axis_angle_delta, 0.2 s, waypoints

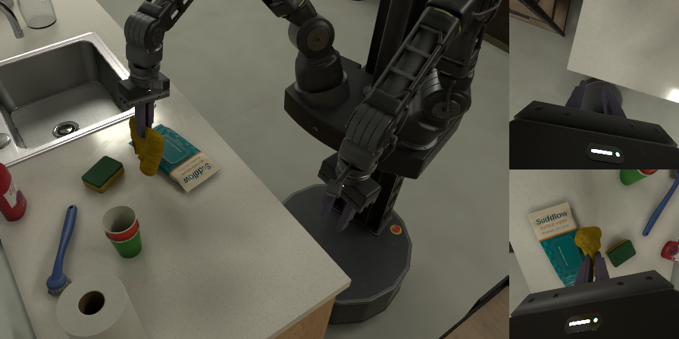R 571 -332 144, 21 -3 -98, 97 -13 21, 7. L 488 176 147, 5 -9 -99, -17 -98 8, 36. Camera 1019 411 917, -51 -43 -74, -65 76 0

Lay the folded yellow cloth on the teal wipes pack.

right position: 0.0 -0.1 0.0; rotation: 0.35 0.34 -0.87 0.1; gripper: 0.5
left position: 0.0 0.0 0.0
